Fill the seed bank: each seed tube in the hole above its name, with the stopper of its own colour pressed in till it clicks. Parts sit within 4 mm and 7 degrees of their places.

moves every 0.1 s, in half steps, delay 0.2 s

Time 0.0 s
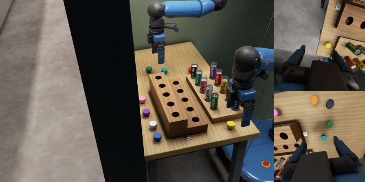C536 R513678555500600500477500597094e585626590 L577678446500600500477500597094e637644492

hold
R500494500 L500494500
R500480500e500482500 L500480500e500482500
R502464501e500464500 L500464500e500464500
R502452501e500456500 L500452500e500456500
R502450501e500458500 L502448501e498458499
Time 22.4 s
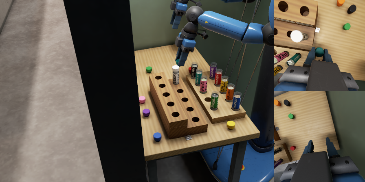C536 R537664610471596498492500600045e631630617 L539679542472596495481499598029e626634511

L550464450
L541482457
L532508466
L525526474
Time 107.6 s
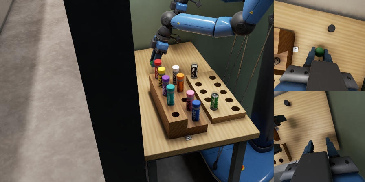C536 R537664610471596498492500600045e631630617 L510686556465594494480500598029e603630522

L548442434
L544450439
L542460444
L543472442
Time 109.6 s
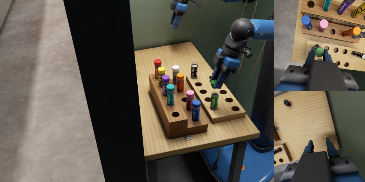C536 R537664610471596498492500600045e631630617 L564671482466594493480500598029e654630524

hold
L499502502
hold
L500500500
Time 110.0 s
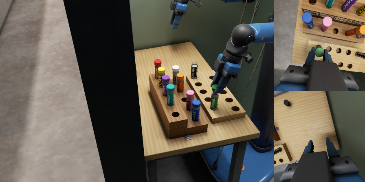C536 R537664610471596498492500600045e631630617 L565674481466594493480500598029e654630525

hold
hold
L500504500
L500508500
L500512500
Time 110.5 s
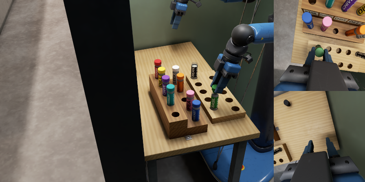C536 R537664610471596498492500600045e631630617 L565675481466594493480500598029e654630525

L500514500
L500520500
L500524500
L502522501
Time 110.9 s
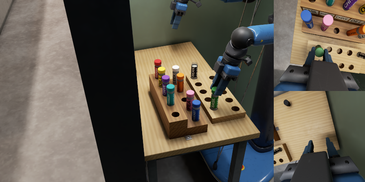C536 R537664610471596498492500600045e631630617 L565678481466594493480500598029e654630525

L504530502
hold
hold
hold
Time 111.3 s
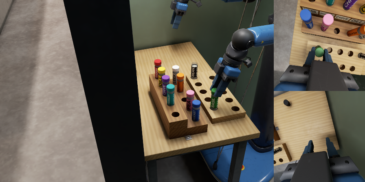C536 R537664610470595497492500600045e631630617 L565679481464593492480501598029e655629525

L502500501
L502472501
L496444498
L495430498
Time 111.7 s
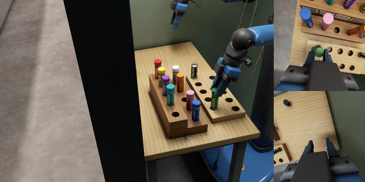C536 R537665610471596498492500600045e631631617 L565676481466594493480500598029e654630525

L481430489
L463434480
L451432472
L444430469
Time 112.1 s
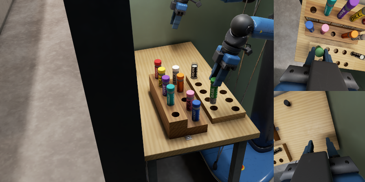C536 R537664610470596498492500600045e631630617 L560661479466594493480500598029e646632520

L446436470
L449448471499502502500
L447466471
L442482468
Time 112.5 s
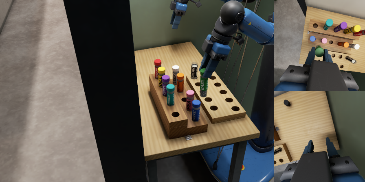C536 R537664610471596498492500600045e631630617 L550649473466594493480500598029e632634512

L438494467
L435504465499500502500
L436520466
L442532468
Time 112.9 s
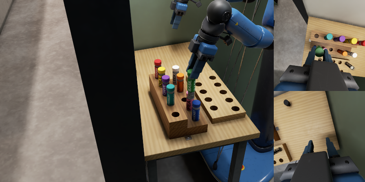C536 R537664610471596498492500600045e631630617 L537645466465593493481500598029e617634504

L455536474499500502500
L470534483
L486528492
L496520498
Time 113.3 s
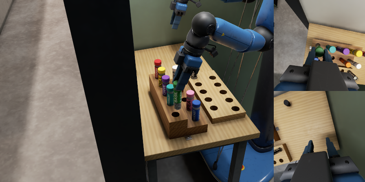C536 R537664610471596498492500600045e631630617 L524653459464593493481500598029e609632499

L500514500
hold
L500502500
hold
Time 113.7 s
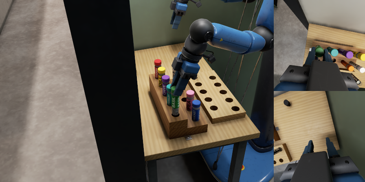C536 R537664610471596498492500600045e631630617 L523657459464593493481500598029e609632499

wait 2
L502504501
L502508501
L500512500
L500516500
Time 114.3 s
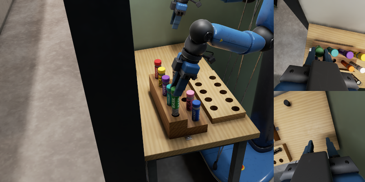C536 R537664610471596498492500600045e631630617 L524657459464593493481500598029e610632500

L500524500501500498500
L500530500
L500526500
L502520501
